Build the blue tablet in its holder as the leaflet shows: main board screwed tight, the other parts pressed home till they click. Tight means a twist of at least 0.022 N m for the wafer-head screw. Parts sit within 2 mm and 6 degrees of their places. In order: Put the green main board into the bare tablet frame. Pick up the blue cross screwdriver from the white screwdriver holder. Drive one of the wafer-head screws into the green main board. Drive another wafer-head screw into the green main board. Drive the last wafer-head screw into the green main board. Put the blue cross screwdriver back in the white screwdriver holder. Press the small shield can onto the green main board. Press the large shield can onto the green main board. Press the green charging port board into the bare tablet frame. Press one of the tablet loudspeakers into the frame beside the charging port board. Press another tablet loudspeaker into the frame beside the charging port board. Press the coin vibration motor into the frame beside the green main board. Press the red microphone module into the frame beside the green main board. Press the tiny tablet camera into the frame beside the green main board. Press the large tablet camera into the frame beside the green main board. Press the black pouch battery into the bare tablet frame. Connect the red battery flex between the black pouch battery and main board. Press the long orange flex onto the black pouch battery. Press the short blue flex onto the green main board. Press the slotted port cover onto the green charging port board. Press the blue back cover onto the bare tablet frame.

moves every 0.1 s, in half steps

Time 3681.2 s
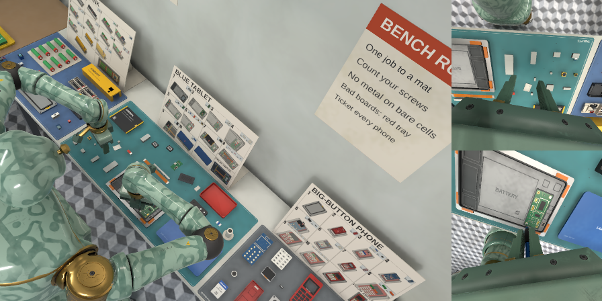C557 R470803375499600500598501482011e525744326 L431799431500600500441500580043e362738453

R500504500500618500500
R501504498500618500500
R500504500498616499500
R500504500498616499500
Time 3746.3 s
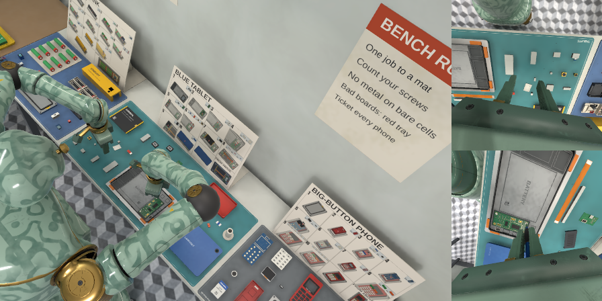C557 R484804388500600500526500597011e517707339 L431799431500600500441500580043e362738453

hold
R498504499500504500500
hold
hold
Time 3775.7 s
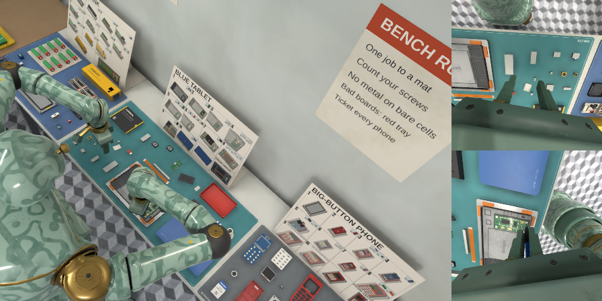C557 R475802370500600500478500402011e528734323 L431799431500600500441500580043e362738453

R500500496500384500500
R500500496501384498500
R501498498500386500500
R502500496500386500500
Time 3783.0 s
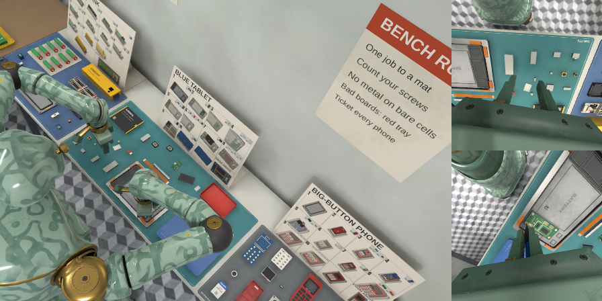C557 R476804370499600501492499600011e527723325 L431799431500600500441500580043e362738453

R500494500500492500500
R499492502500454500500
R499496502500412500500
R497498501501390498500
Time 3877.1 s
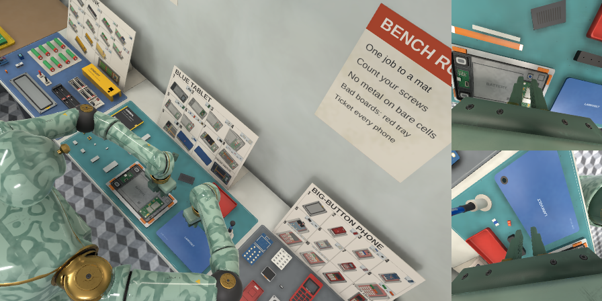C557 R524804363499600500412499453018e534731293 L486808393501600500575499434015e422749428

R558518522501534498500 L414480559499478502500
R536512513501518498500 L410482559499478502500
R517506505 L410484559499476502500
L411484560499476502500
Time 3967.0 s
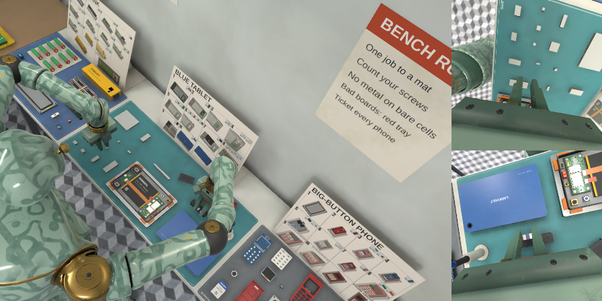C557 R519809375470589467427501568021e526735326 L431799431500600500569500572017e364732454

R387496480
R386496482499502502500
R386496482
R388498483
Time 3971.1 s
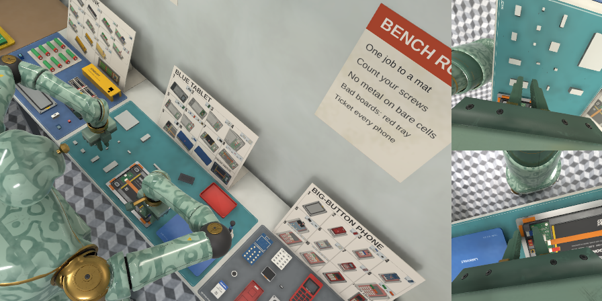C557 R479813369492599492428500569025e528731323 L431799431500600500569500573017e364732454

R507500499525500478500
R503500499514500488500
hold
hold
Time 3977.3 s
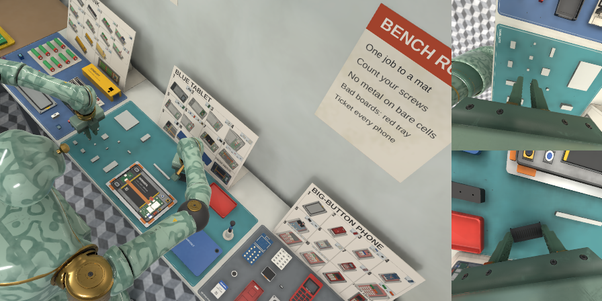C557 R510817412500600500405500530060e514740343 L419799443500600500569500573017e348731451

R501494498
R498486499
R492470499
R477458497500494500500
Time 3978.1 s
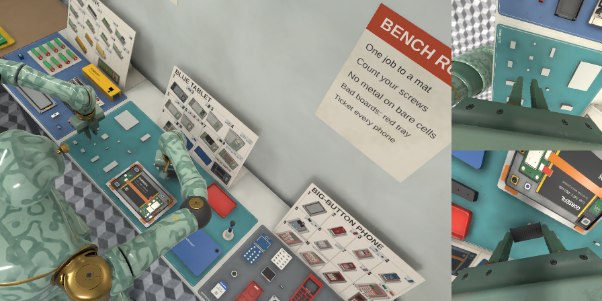C557 R492808411500600501400500498060e515735344 L419799443500600500569500573017e348731451

R399500492499436502500
R399500492500436500500
R397500491500436500500
R399500492500436500500
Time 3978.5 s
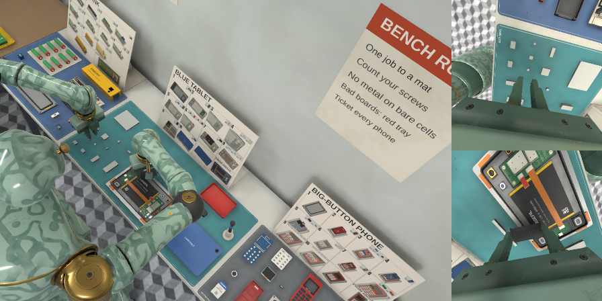C557 R471808409500600500412500452060e510737349 L419799443500600500569500573017e348731451

R403506494500442500500
R412514493500450500500
R437524495500468500500
R467526497500486500500
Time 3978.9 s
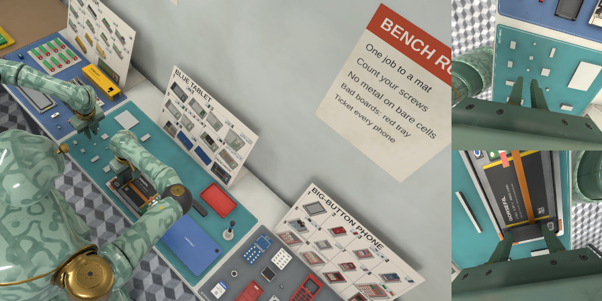C557 R455812408500600500430500428060e502741354 L419799443500600500569500573017e348731451

R486518496
hold
R500500500
hold
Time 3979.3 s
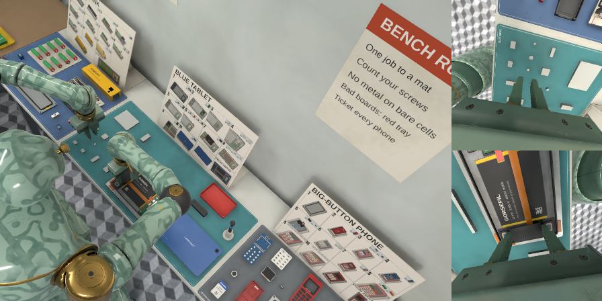C557 R454813408500600500431500428060e501742355 L419799443500600500569500572017e348731451

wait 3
R500500500
R499502502
R498504499
R498504499500500500514
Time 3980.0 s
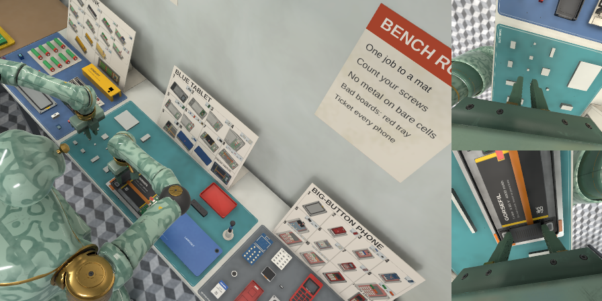C557 R454814409500600500431500428060e500743355 L419799443500600500569500573017e348731451

R501502498499500502505
hold
hold
R498498499
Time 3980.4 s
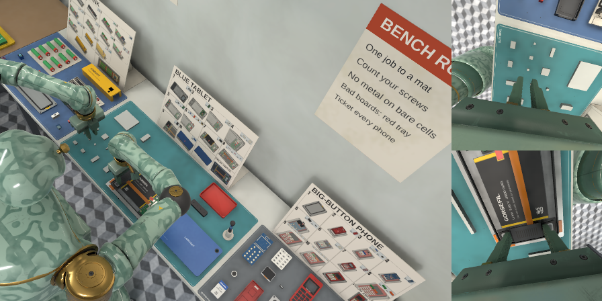C557 R454814409499600500431499428065e500743355 L419799443500600500569500573017e348731451

R498494499
R500490500
R507490505
R514492513
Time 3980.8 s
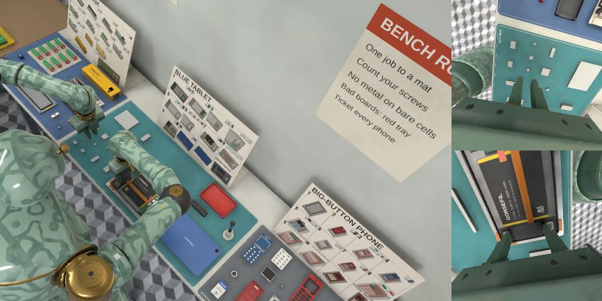C557 R455812409499600500431499428065e501742355 L419799443500600500569500573017e348731451

R524494525
R530498532
R525502524
R516504513
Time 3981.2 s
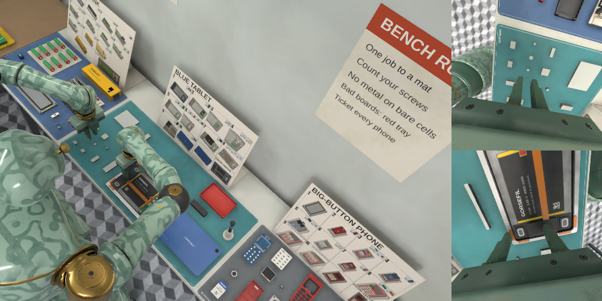C557 R460812415499600499431499428065e500742356 L419799443500600500569500573017e348731451

R507506505503500499500
R501506503
R500506500
R500504500
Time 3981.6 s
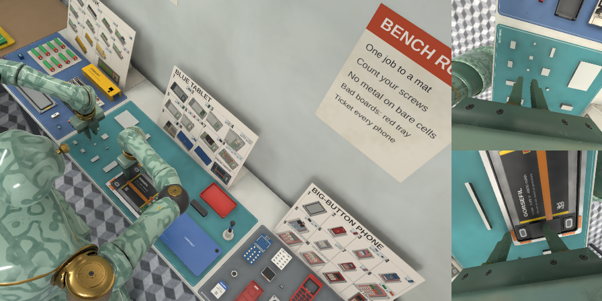C557 R460814415499600500431500428065e499743355 L419799443500600500569500573017e348731451

hold
hold
hold
hold
hold
R501504498
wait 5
R500498500
R502492496501502498460
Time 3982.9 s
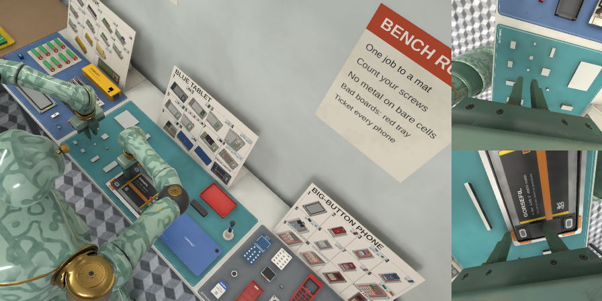C557 R460814415499600500431500428063e499743355 L419799443500600500569500573017e348731451

R513476484500504500460
R529464467500508500460 L502498496500500500483
R549472445500522500476 L519500480500506500500
R566486426500536500500 L539502460500514500500
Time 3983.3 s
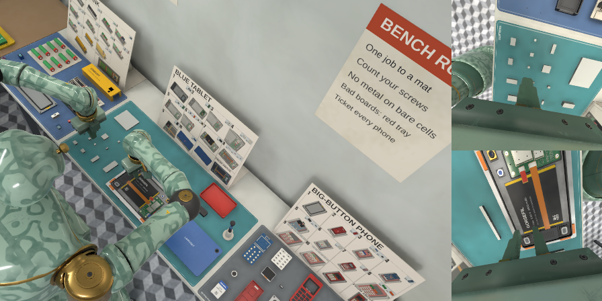C557 R468808407500600501423500436025e508739350 L421799441500600500571500570000e350731452

R575496415500544500500 L559504443500530500500
R576498413498546499500 L574506429500542500500
R576500413497546501500 L580508423500550500500
R576500413497548501500 L578510422500552500500
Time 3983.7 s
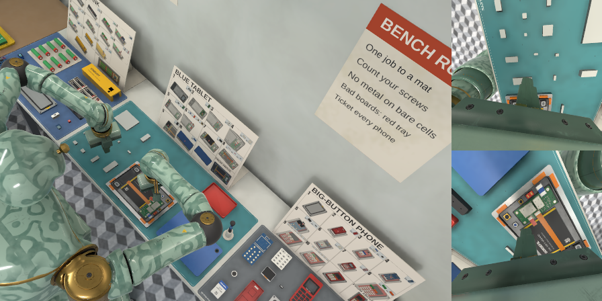C557 R484808389500600501406500465000e523735333 L437801426500600500589500545000e368734454

R576500413498548499500 L578508422500552500500
R576500413498546499500 L580508423500550500500
R575498415500546500500 L580508423501550498500
R576500413499546502500 L581508421499550497500
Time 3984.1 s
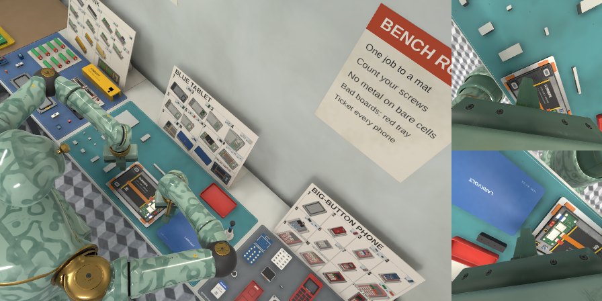C557 R498808374500600501400500494000e532733312 L452803412499600500599501514000e391738450

R574500412497546501500 L580508423499552497500
R573500414498546499500 L580508423500552500500
R575500415498548499500 L580508423501550498500
R575500415498546499500 L580508423499550497500
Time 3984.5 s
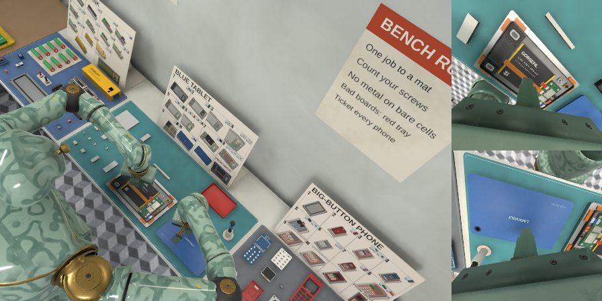C557 R516808353500600500405500532000e534731289 L471805393499600500596501473000e412741439

R575498415500546500500 L580510423499550497500
R573498416500546500500 L580508423501552498500
R573502416498546499500 L580508425501550498500
R570504421498540499500 L575510430499546497500
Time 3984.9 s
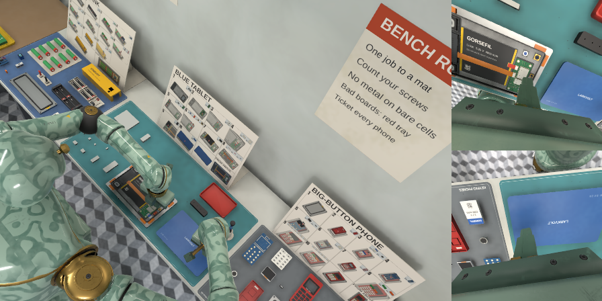C557 R532808335500600500421500561000e530730269 L488807377499600500580501440000e428745422

R554508438500528500500 L558514446499532497500
R534512460500516500500 L536516465499516497500
R514510482 L519510486
R504502495 L505504498
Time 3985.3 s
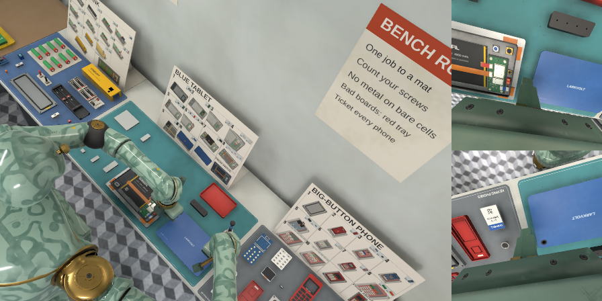C557 R538810328499600501428499569000e527730261 L494810371499600500572500431000e435748410

L499500502501500498500
L499500502
hold
hold
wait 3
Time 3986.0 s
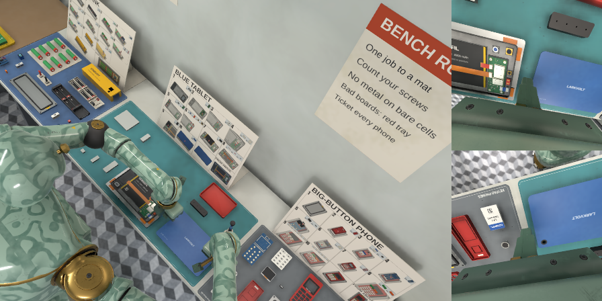C557 R538810328500600500427500569000e527730261 L495810371500600500572500431000e435748411

hold
R497498501
hold
hold
R500498500
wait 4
R500508500 L498508499
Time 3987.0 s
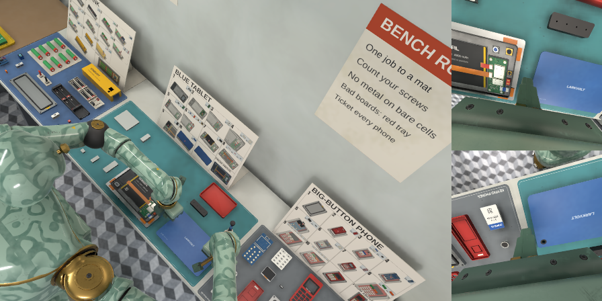C557 R538810328500600500427500569000e527730261 L495810371500600500572500431000e434748411

R501516498 L498516499
R499524497 L498524499
R499528497 L498528499498500499500
R500524500 L498524499
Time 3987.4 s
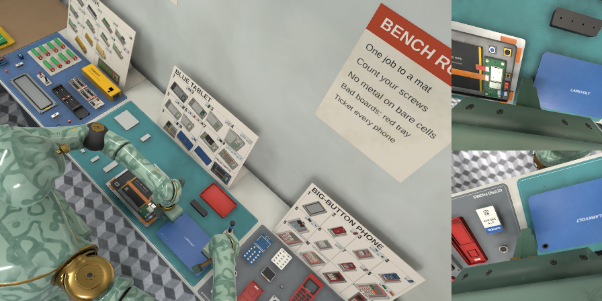C557 R538814328500600500427500569000e528731262 L494814371500600500572500431000e434751410

R498516499 L498516499
hold
hold
R500500500
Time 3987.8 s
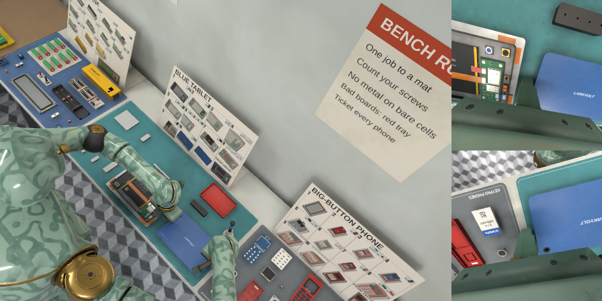C557 R538817328500600500427500569000e528732263 L494817371500600499572499431000e433752409

R500500500
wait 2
R497498503 L503500497
R493498506 L507500494
R492498508 L508498492
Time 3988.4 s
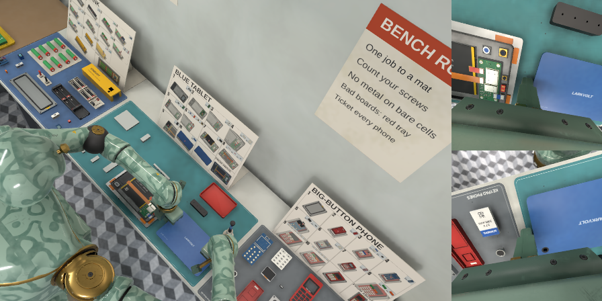C557 R537817329500600500427500569000e528732263 L495817370500600499572499431000e434752408

R493500506 L504498495
R494500504 L502498494
R495500502 L504500495
R494500504
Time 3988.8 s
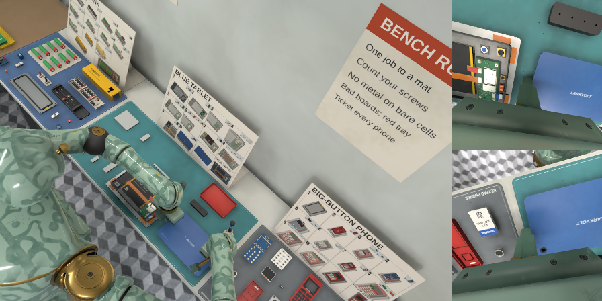C557 R537817330500600500428500569000e528732264 L496817370500600500572500431000e435752407

hold
R494500504
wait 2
R494496504 L502496494
R494492504e502492505 L502492496
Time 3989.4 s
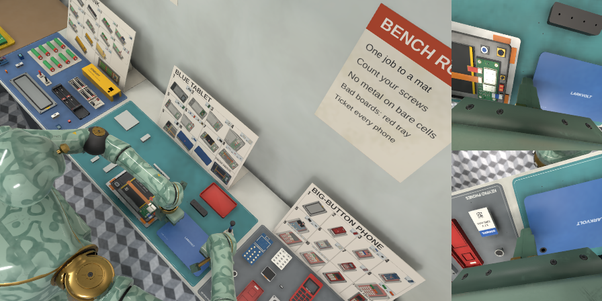C557 R537817329501600500428501569000e528732264 L496817370500600500572500431000e435752407

R491482507 L499482497
R484474513 L492474503
R468472530 L474472520
R449476548 L458476539
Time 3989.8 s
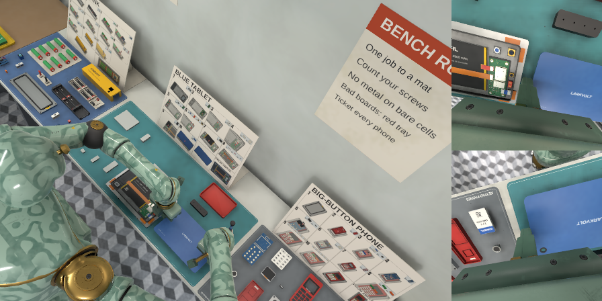C557 R533812333501600500428501569000e529730265 L492812373500600501572500431000e433750411

R437486560 L443486552
R431494564 L438494554
R430498564 L437498556
R430498564 L437500556
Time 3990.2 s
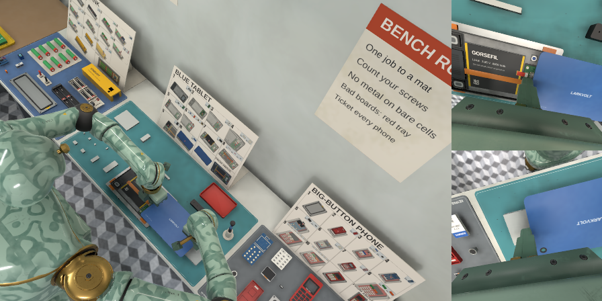C557 R520811345501600499428501569000e532731277 L479811385501600500572500431000e423749427

R429498565 L437500556e437506556
R429498565502500501500 L437498556e434506553
R429498565 L437498556
R429498565e498502586 L437498556
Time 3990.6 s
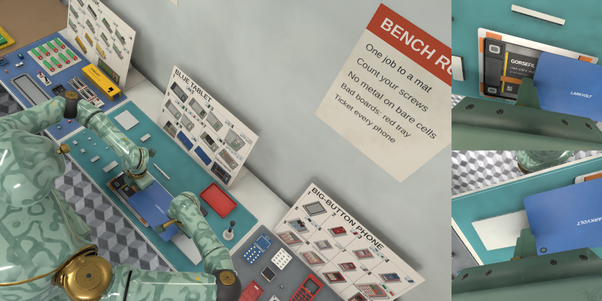C557 R509811356501600499428502569000e534732294 L468811397501600501572500431000e409750438

R431498566e493498588 L440500555
R431498564 L441500553497500501500
R436500560 L444502550
R441502553 L450504542
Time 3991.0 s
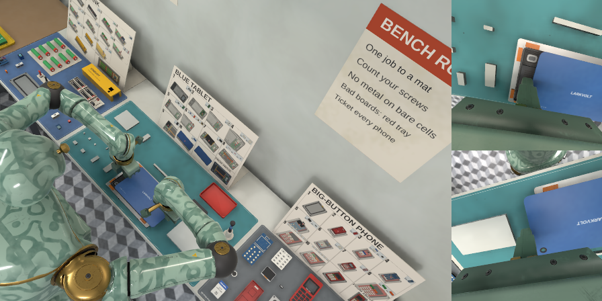C557 R496812369501600499428502569000e532732311 L455811409500600501572500431000e393749446

R455504540 L464506528
R469506526 L479508515
R483504515
hold
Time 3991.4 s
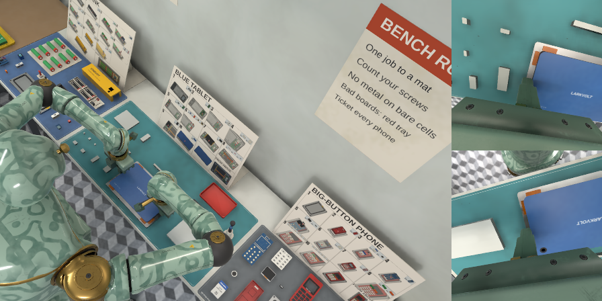C557 R490813374501600499428502569000e529733319 L449813414500600501572501431000e386750448

L502498494
hold
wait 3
R493502506 L504496495
R493504506
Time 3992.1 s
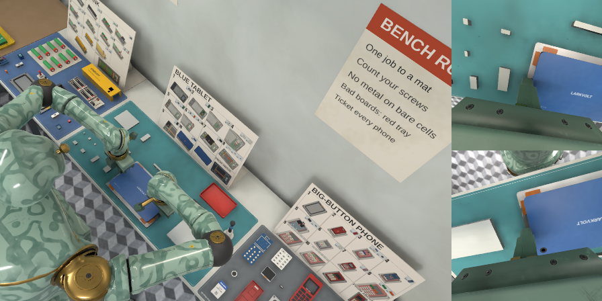C557 R490814374501600499428501569000e529734319 L449813414500600501572501431000e386749448

R493504506
R494502504 L502500494
R494502504 L502502494
R494502504 L505502493
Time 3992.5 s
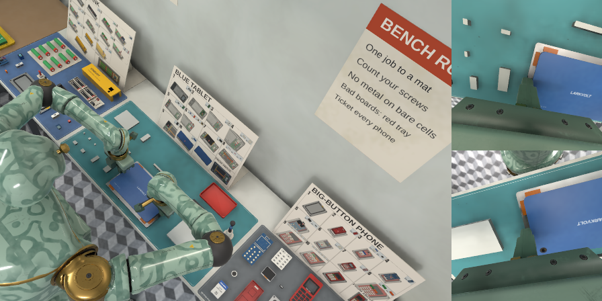C557 R490814374501600499428501569000e529734319 L449813415500600501572501431000e386750448

R494502504 L505502493
R494504504
L502502494
R494504504 L502502494
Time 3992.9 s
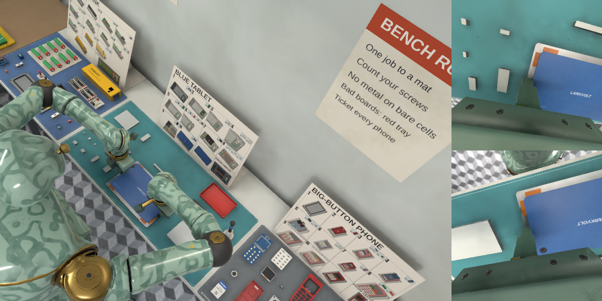C557 R490815374501600499428501569000e529735319 L449814415499600501572501431000e386750448

hold
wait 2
R497500503 L502498496
R497498501 L499496497
R501496498 L496494500
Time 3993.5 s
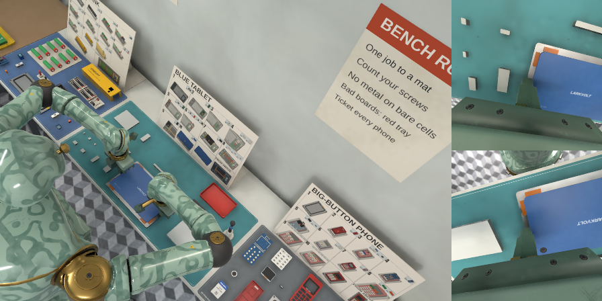C557 R490815374501600500428501569000e529735319 L449814415500600500572500431000e386750448

R504494495 L495494502
R504486495 L494488504
R499480497 L497480501
R490482509 L510484491
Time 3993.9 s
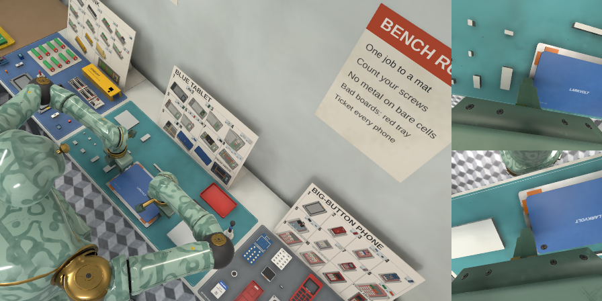C557 R491813374500600500428500569000e530733317 L448811415500600500572500431000e384749449

R480488517 L520494483
R476496520 L524502480
R477502518 L519504482
R485506511 L512506488
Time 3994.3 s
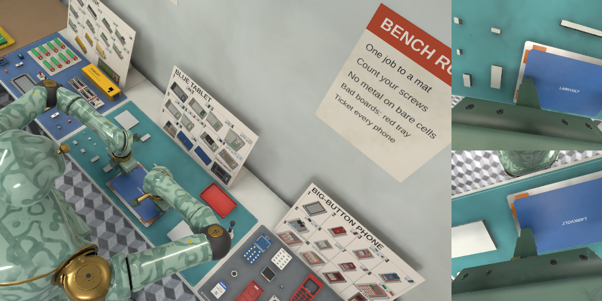C557 R486812378500600500428500569000e528733323 L453811411500600500572500431000e390749447

R494508504 L505508493
R500510500 L501508498
R501508498 L498506499
hold
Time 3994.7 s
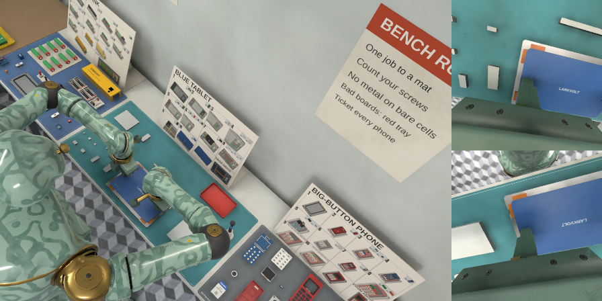C557 R486813378500600500428500569000e527734323 L453813411500600500572500431000e391750447

hold
hold
R500494500 L499494502
R501482498500500500540 L497482501500500500540
R502462494500500500540 L495462502500500500540
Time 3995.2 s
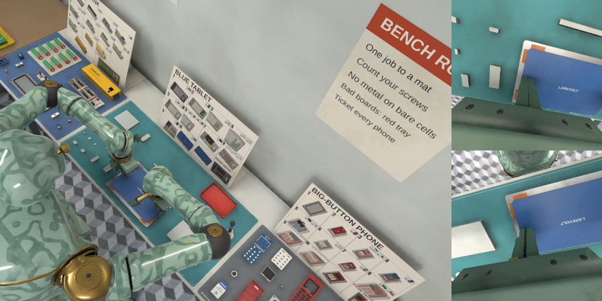C557 R486812378500600500428500569002e528733323 L453811411500600500572499431000e391749447

R507446488500500500540 L488446508500500500540
R527436468500500500537 L466436525500500500540
R547434446 L443434543
R554434434 L431436551
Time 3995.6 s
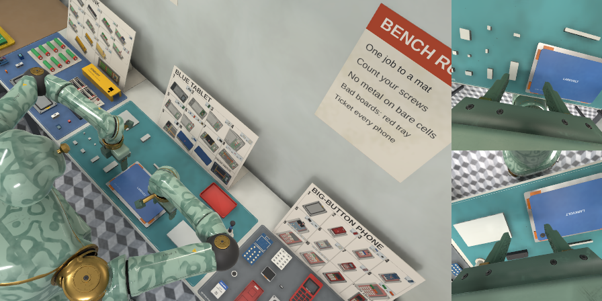C557 R493798370500600501428500569070e531725314 L445797418501600500572499431070e383740451

R554438434 L431440551
R545450445 L443450541
R532464461 L459464530
R518480479 L478482517
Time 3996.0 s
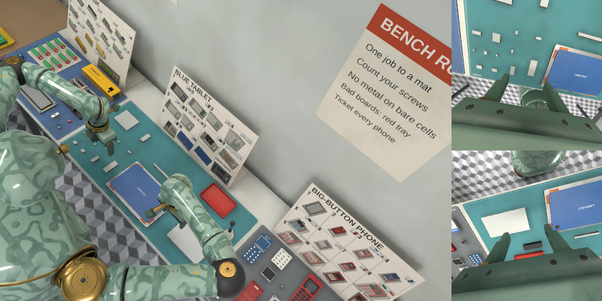C557 R501788360500600501428499569070e534718297 L434788425501600500572499431070e368733454

hold
hold
hold
L500498500
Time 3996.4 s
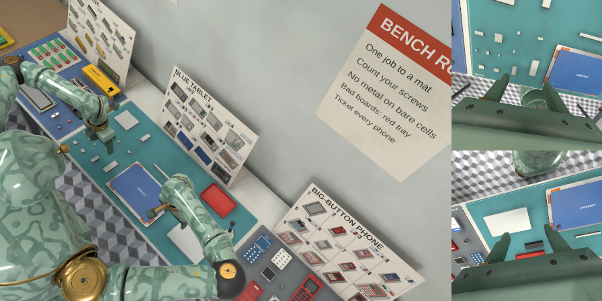C557 R502788359500600500428500569070e534718296 L434788426500600500572499431070e367732454

hold
hold
hold
hold
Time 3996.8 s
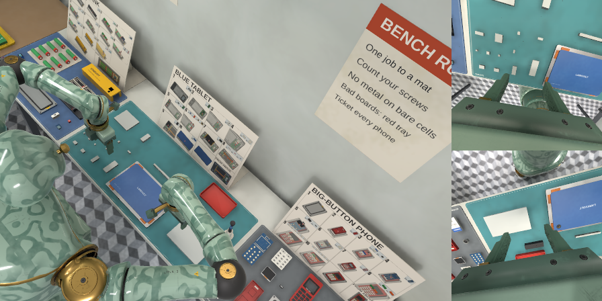C557 R502788359500600500428500569070e534718296 L434788426500600500572500431070e367732454

hold
